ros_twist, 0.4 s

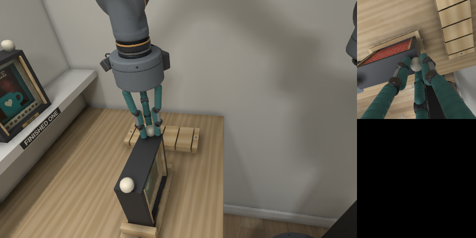R 579 -200 200, 0 0 -100, 16 -99 0, 24. Base. Camera 510 190 547, -1 -77 -64, -100 6 -5

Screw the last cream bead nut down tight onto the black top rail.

twist: {linear: {x: 0.000, y: -0.001, z: 0.003}, angular: {x: 0.00, y: -0.01, z: -0.01}}
gripper: {position: 0.035}
cmd_vel: {linear: {x: 0.000, y: 0.000}, angular: {z: 0.000}}
